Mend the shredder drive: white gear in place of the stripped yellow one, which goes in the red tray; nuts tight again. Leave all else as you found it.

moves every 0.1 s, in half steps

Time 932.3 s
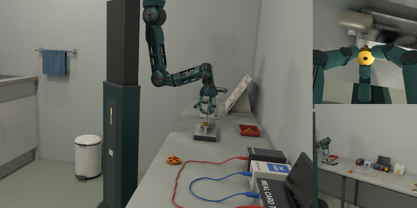C511 R576580622501600499449500414020t500482651i516509651m484509651e509538637

R499512497503500499500m514494493
R498512499m514494493
R497510501m514494493
Rm514494493
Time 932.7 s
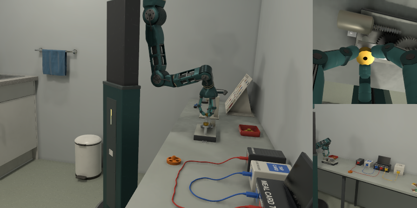C511 R576582622501600500449501414020t500482651i516509651m484509651e509538637

Rm514494493
Rm514494493
Rm514495493
R498502499499500502500t500512495i482490490m517493491
R500506500499502506500t500513494i481490489m518492490
R500506500499524506500m518492490
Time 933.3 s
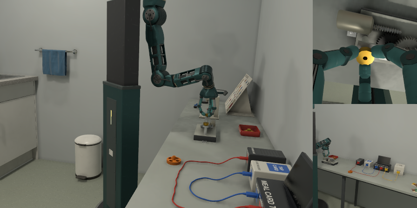C511 R576583622500600500448500414020t500482651i516509651m485509651e510538637

R500504500500562500500m518493490
R498500499499590497500m518493490
R498500499499598497500m518493490
R498500499500600500500m518493491
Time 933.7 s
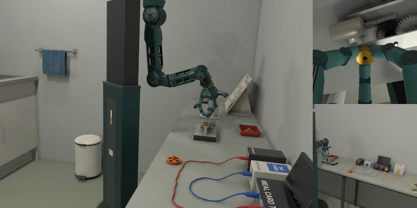C511 R576583622500600500410500456020t500482651i516509651m485509651e502539641

R498498499500600500500m518493491
R498498499498578499500m518493491
R498498499498538499500m518493491
Rm518493490
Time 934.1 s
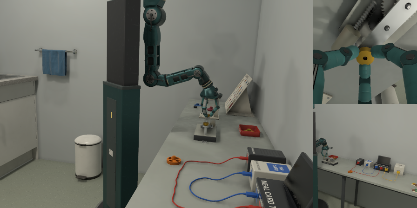C511 R576583622500600501400500508020t500482651i516509651m485509651e497539643

Rm518493490
Rm518493490
R498496499t500507497i490494495m509496495
R498492499t500499500i499500500m500500501
R490492489500494500500i501500500m499500500
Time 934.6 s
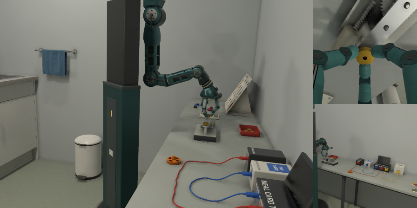C511 R576583622500600500400500509022t500481652i517510652m484509652e497539643

R477492475500480500500t500499500i501501500m499501500
R464494470500474500500t500500499i502501500m499500499
R453498482500480500500t500502498i503502500m499501499
R452500499500484500500m498501500
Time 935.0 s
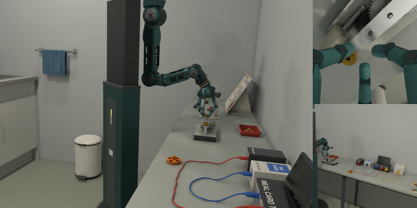C511 R570581617500600500400500494029t500473653i518511651m482510652e494539645

R457500519500484500500
R477500531500484500500t500502499
R502500536500486500500t500499500i501501500m498501500
R525500529500486500500t500498501i502501501m497502501
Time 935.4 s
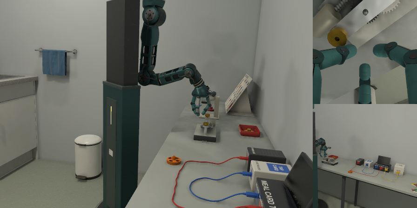C511 R565581623500600500401500483029t500477651i520511651m480511652e489538647

R540500514500486500500t500497501i502501501
R547500499502486501500i502501501
R545500482500486500500t500494502
R532500465498488499500t500492503
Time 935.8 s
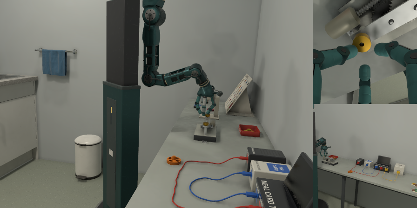C511 R573581624500600500404500472032t500477651i522513652m478513653e497539643

R508502454500488500500t500494503
R486502457500486500500t500497501
R464500470500486500500
R456500488500486500500t500502499
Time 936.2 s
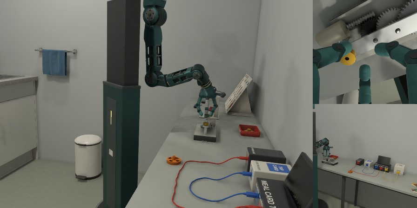C511 R572582615500600500407500463039t500468654i522513652m478513653e499539642

R457500507500486500500t500506499
R468500527502486501500t500508498
R485500545503484502500t500506498
R511500541500484500500
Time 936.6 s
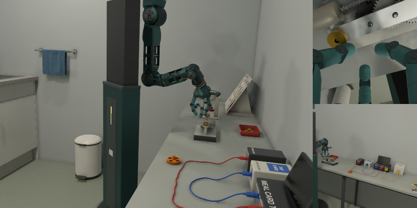C511 R566582619500600500411500454034t500476652i522513652m478513653e495539645

R530502532500486500500t500499500
R543500514500486500500
R546500492500486500500t500496502
R538500474500486500500t500495502
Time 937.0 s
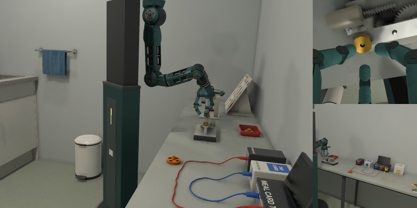C511 R573582623500600500417500444034t500476652i522513652m478513653e501539642

R521500461500488500500t500497501
R497500457500488500500
R477500461501486498500
R462500473500486500500
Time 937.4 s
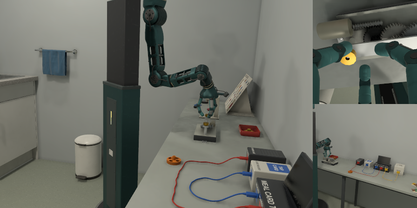C511 R574582615501600500423501436038t500469654i522513652m478513653e506538638

R456500493499486502500t500505499
R460502516501486503500t500506498
R473500538502484501500t500504499
R498498543500484500500
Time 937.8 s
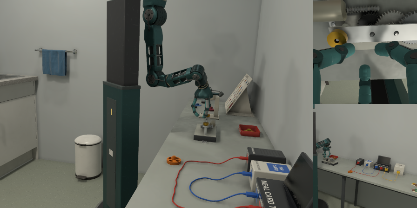C511 R567582616500600500430500429034t500475652i522513652m478513653e502539640

R521500540500486500500t500499500
R537502524500486500500t500498501
R547500507500486500500t500496501
R542500488500488500500t500495502
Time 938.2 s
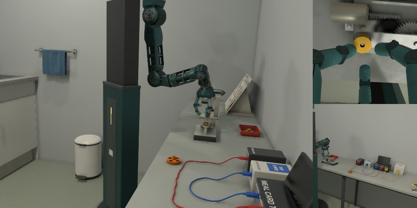C511 R573582622500600500438500421034t500475652i522513652m478513653e506538639

R530502469500488500500t500497501
R510500459502486501500
R491498456501486498500
R473500463501486498500t500503499
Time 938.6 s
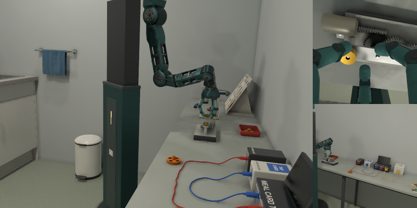C511 R577582614500600500447501415039t500468654i522513652m478513653e512537634

R459502478499486502500t500506498
R457502503501486503500t500507498
R462500529501486503500t500504499
R486498540500486500500t500501500
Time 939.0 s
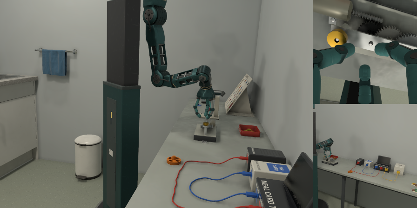C511 R569582613500600501455501411034t500475652i522513652m478513653e509538635

R509500544500484500500t500499500
R527502537500486500500t500497501
R543504525500486500500
R539504516500490500500t500495502
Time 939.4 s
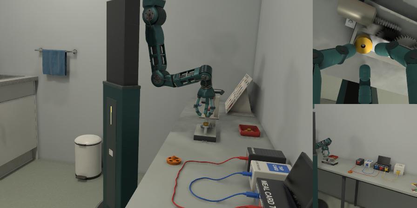C511 R573582621500600500465500406034t500475652i522513652m478513653e511537636

R521502508
Rt500499500
Rt500501500
hold
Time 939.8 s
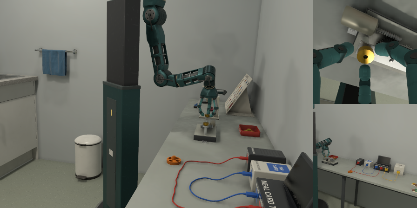C511 R576582622500600500467500406035t500473653i522513652m478513653e513537635

hold
R501500498
R502502497
hold
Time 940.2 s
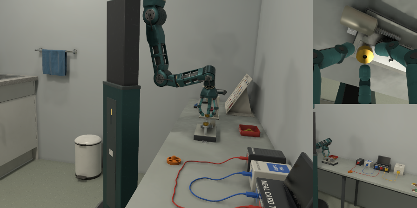C511 R576583622500600500467500406035t500474653i522513652m478513653e513537635

hold
hold
R508498482
R515496462
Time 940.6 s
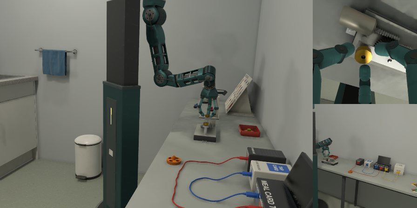C511 R577583621500600500467500406035t500474653i522513652m478513653e514537634

R507496453
R491500453t500502499
R470500464t500506498
R455500483
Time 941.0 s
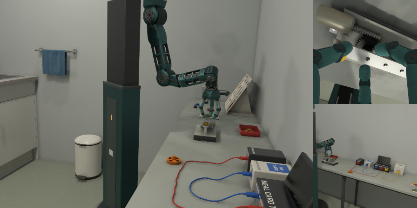C511 R577582611501600500466500406036t500472653i522513652m478513653e516536631

R454500510t500504498
R470500531t500501500
R491500543t500499500
R513502545
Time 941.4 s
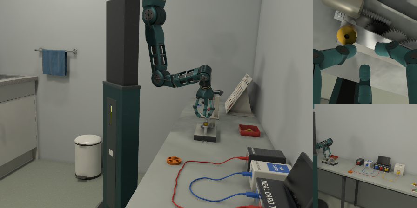C511 R569582616500600500467500406032t500478651i522513652m478513653e510538635

R531502534t500495502
R543500518t500492503
R544500491t500493503
R533502471500500500500t500497501
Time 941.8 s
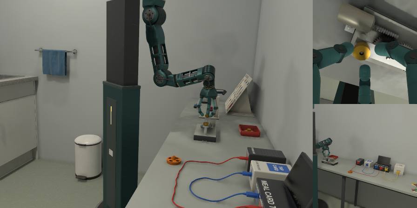C511 R576582620500600500467500406036t500472653i522513652m478513653e514537634

R511500458t500501500
R488500453
R469500466t500505498
R456500484t500506498
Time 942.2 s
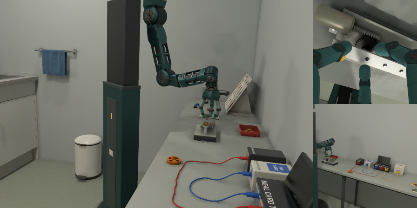C511 R577582611501600500467500406037t500471653i522513652m478513653e516536631

R454500510t500505498
R467500532t500501500
R491500543t500499500
R512500547t500497501
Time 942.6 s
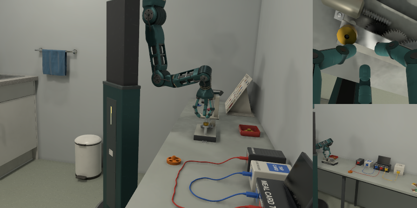C511 R569582616500600500467500406032t500478651i522513652m478513653e510538635

R533500535t500495502
R545500517t500493503
R543502490t500494502
R529502471
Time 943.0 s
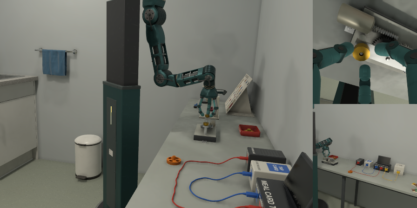C511 R577582620500600500468500405036t500472653i522513652m478513653e514537634

R511500462t500501500
R499500467t500503499
R503500483t500504499
R515500502t500506498
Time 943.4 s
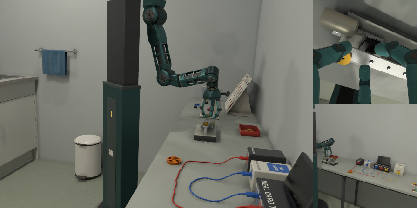C511 R579583614500600501467500406037t500471653i522513652m478513653e517536631

R511500525
R498500538t500501500
R481500533
R474498520
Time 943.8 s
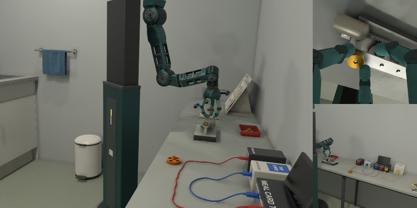C511 R579583620500600500467500406034t500474652i522513652m478513653e515536634

R489500496
R509500473
R509500461
R501502463t500503499
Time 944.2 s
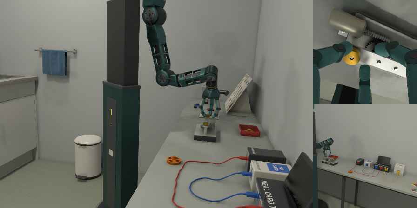C511 R578582616500600500467500406038t500470654i522513652m478513653e516536632

R505502480t500505498
R513500501t500506498
R509498524
R497498540t500500501
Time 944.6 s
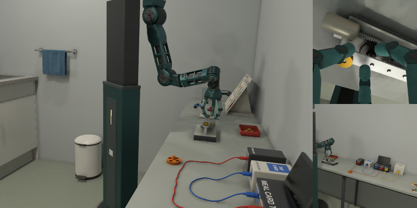C511 R580582616500600500467500406034t500475652i522513652m478513653e518535631

R483500537t500499500
R477500519
R490500494t500499500
R507500472
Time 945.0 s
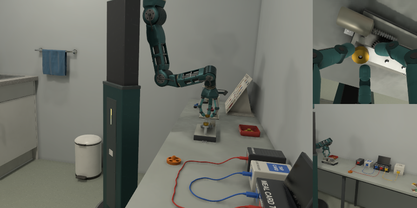C511 R577582620500600500467500406035t500473652i522513652m478513653e514537634

R508500463
R501500463
R507502481t500505498
R513500501t500506498
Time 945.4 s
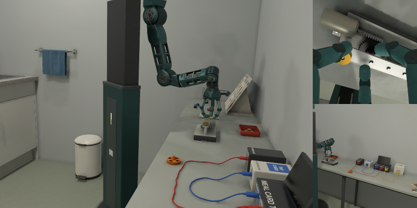C511 R579583614500600501467500406036t500472653i522513652m478513653e517536631

R509498524t500504499
R496500539500498500500t500501500
R482502538500492500500t500499501
R475502527500486500500
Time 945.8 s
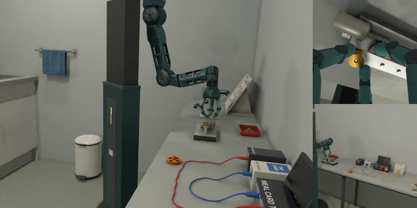C511 R578583620500600500470500405034t500475652i522513652m478513653e516536634

R483502513500490500500t500499500
R494502503
hold
R500500500
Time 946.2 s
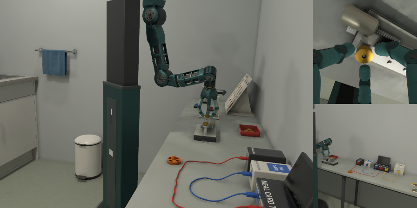C511 R576583622500600500474500403035t500474652i522513652m478513653e514537635

Rt500502500i498499500m503498500
R500502500t500508500i496498500m505497500
R500502500500502500500t500510500
R500502500500504500500t500505500i496498500m505497500
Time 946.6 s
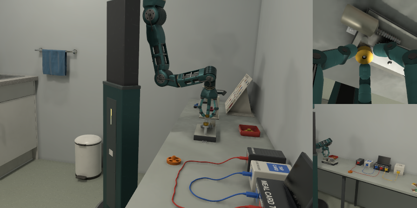C511 R576583622500600500473500404026t500479653i519511652m482511653e514537635

Rt500499500i496498500m505497500
R500500500500502500500i496498500
R501500498500510500500t500507498i495497498m506496497
R500500500500540500500t500517492i482490489m519489488
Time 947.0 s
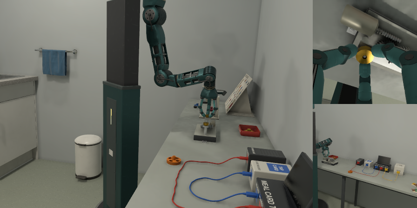C511 R576583622500600500469500405023t500479653i517510653m484509653e513537635

R500500500500572500500t500526487i472484480m529483479
R501500498498588499500t500527484i469482476m532482475
R501500498498590499500t500524487i472484480m528484479
R501498498498590499500t500526485i470483477m531483476
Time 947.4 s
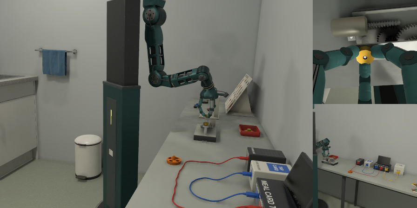C511 R576584622499600500421500439019t500482652i516509652m485508652e504539640

R499498497500590500500
R500500496500590500500t500523487i472484480m528484480
R500498496498584499500t500526486i470483478m531483477
R499498497498552499500m531483477
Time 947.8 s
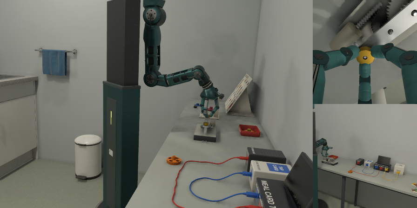C511 R576584622500600501400500501019t500482652i516509652m485508652e497539643

R500498496498518499500
R500498496t500525485m531483477
hold
Rt500520490i476487485m524487484
R500498496499498502500t500507497i491495496m509495496
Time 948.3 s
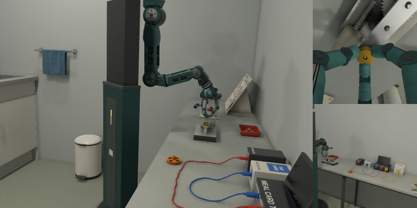C511 R576584622501600501400501509019t500482652i516509652m485508652e497539644

Rt500499500i501500500m499500500
R499498497499496502500t500499500
R499500497499490502500t500499500i501501500m499500500
R498500499499458502500t500498499i502501499m499500499
